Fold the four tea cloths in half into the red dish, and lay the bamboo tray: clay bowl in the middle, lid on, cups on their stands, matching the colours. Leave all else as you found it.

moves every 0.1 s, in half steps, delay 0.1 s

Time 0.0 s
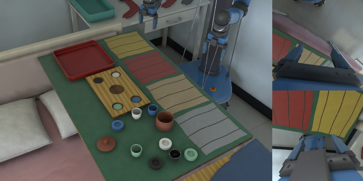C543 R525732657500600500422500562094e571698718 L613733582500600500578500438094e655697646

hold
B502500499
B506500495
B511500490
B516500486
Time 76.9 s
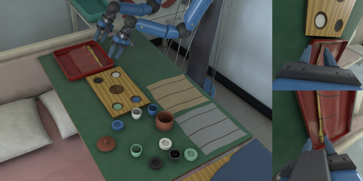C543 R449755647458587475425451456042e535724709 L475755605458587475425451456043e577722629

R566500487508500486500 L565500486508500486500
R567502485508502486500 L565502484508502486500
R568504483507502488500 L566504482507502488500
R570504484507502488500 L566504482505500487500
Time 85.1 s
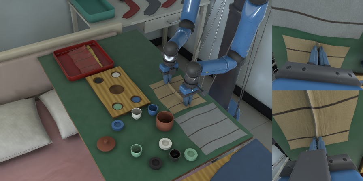C543 R551772570499600500412500453008e582724643 L574772526500600500411500454004e640728570

R498506499501500498495
hold
hold
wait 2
R498506499500500500490
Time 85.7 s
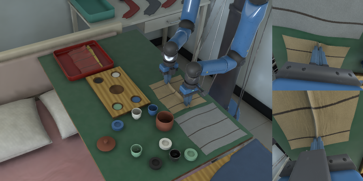C543 R552772570500600501412500453002e582724643 L574772526499600500411500453003e640728570

hold
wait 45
R498500499 L498500499
R498494499499500502500 L498494499
R498488499 L500488500
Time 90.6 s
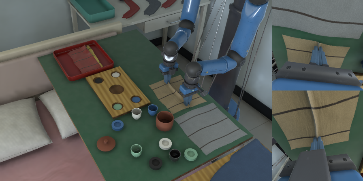C543 R551772570500600500411500453002e582724643 L574772526499600500411500454003e640728570

R499482502499500502500 L502482501499500502500
R501478503 L502478501
R502476501499500502500 L500476500499500502500
R498474499498500504500 L498474499497500503500
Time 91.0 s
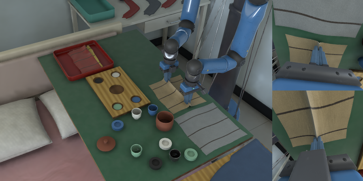C543 R551768570499600500411499454002e582724643 L574768526499600500411499454003e640728570

R498472499498500504500 L499472497497500503500
R498470499498500506500 L498468499498500506500
R498466499496500509500 L498466499496500509500
R496462498493500512500 L496462498493500512500
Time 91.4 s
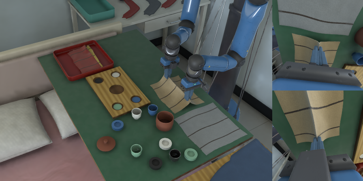C543 R551761570495600498412494454002e583724643 L574761526494600497412494454003e640728570

R492458499492500514500 L493458497492500514500
R490458498493500517500 L490458498493500517500
R490458498493500517500 L490458498493500517500
R487460499491500516500 L487460499491500516500
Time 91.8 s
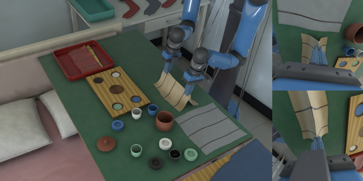C543 R549752569483598492413481454002e584725644 L572752526483598492413481454003e641728571

R487462501491500516500 L487462499492500514500
R482466501494500513500 L484466502493500512500
R477468503496498509500 L479468504493498510500
R471470507496498509500 L473470508496498509500
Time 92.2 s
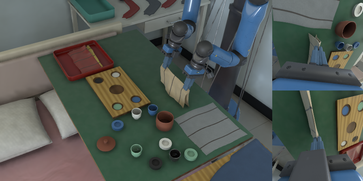C543 R546744570474595486416470455002e585725644 L569744526473595486416470456003e642728572

R466472509496498509500 L467472510496498509500
R460474511494498508500 L464474513494498508500
R456474516494498508500 L460474518495498507500
R455478518496498509500 L457476519497498507500
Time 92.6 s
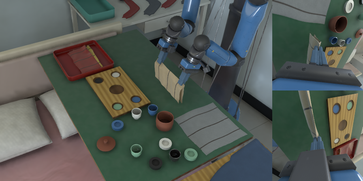C543 R538737572468593482419463455002e583725645 L561738528467593482419463455003e639728570

R454480517496498509500 L457480519497498507500
R452482516497498507500 L457482519497498507500
R454484517498498506500 L457484519497498507500
R456486516497498507500 L460486518498498506500
